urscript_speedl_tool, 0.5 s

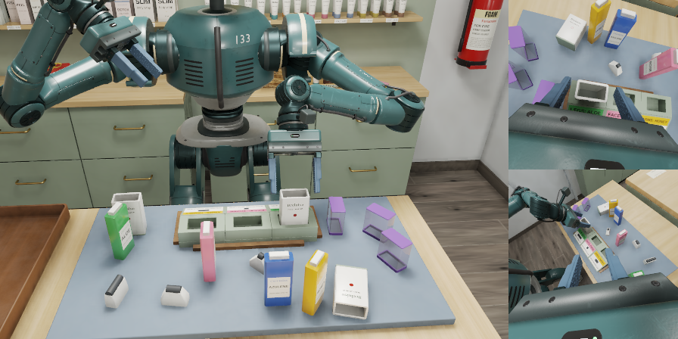R -208 273 797, 69 68 -25, -35 0 -94, 44. L 84 498 736, 1 77 -63, -100 -1 -3, 80. Base. Camera 640, 0 52 85, 100 0 0

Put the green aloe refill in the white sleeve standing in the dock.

speedl(in_tool([-0.050, 0.093, 0.029, -0.48, -0.12, 0.47]), a=5) # right
rq_move(153) # right
speedl(in_tool([0.015, -0.052, -0.036, -0.43, 0.09, 0.50]), a=5) # left
rq_move(70) # left
set_base([0.000, 0.000, 0.000])
